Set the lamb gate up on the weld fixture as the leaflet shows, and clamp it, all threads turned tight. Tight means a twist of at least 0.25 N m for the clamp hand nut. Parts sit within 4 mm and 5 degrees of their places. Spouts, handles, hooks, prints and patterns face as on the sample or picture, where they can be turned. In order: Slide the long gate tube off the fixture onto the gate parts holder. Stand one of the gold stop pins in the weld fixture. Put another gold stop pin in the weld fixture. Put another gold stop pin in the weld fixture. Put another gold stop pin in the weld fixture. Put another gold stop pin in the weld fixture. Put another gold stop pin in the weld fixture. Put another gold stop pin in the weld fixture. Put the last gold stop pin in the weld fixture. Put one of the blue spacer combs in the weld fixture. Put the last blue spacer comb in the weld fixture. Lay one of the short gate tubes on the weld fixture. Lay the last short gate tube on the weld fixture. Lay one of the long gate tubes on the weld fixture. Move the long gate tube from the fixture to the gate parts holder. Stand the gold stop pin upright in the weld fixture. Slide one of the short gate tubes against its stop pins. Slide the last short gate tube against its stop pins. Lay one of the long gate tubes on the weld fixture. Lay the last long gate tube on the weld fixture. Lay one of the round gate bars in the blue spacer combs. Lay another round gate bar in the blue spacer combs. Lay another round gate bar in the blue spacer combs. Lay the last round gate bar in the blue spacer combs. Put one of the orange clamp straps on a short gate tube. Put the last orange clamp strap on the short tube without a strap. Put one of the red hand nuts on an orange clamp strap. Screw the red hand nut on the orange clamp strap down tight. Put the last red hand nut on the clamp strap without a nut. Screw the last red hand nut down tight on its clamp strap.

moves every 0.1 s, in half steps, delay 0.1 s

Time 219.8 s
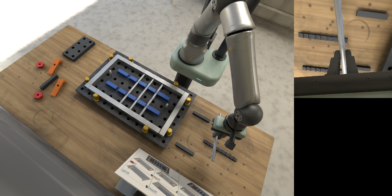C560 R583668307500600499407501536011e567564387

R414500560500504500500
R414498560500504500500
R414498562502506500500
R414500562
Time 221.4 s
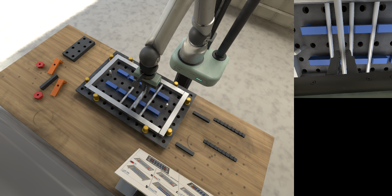C560 R506668362501600500413501550011e554555417

R414500562500504500500
R416502561500506500500
R429514551
R443530540501504502500
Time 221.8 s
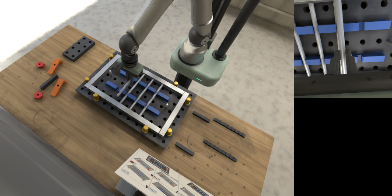C560 R488668375501600499415501553011e545558420

R468544523
R490548508
R500532500
R500510498
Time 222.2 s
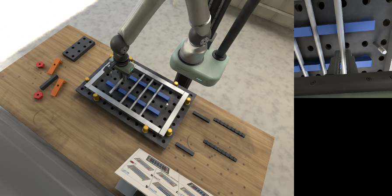C560 R482678380500600500416500554011e539561418

hold
hold
R502506500503500497500
R501514502508500494500
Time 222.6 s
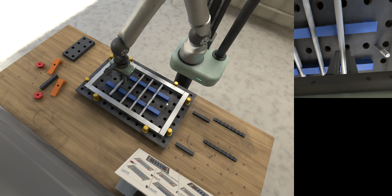C560 R482679379500600500416500554011e538561417

R500514502510500494500
R500510500509500496500
R501506496
R499506496498500500500
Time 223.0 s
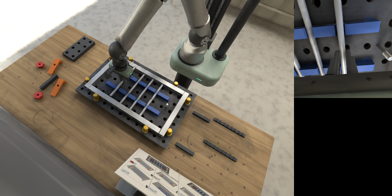C560 R482682380504600507416500554011e535564414

R499510498493500504500
R500514500490500508500
R500512500490500506500
R500510500
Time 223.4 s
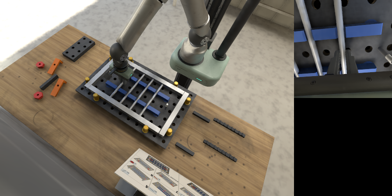C560 R482684379501600501416500554011e535563416

hold
hold
hold
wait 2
R500502500500500500511
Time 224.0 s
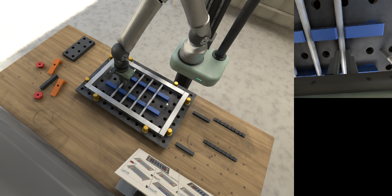C560 R482685379500600500416500554011e535563416

hold
hold
hold
R500484500
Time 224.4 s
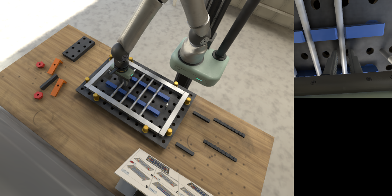C560 R482685379500600500416500554022e535563416

R500458500
R494438490504496499500
R484430470511490496500
R475442447516486491522
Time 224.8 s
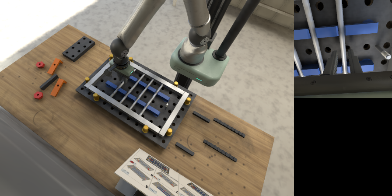C560 R481675377501600502415500552022e539561416

R466464426519486490500
R460484417521486490500
R460496415519486490500
R467506429516488491500
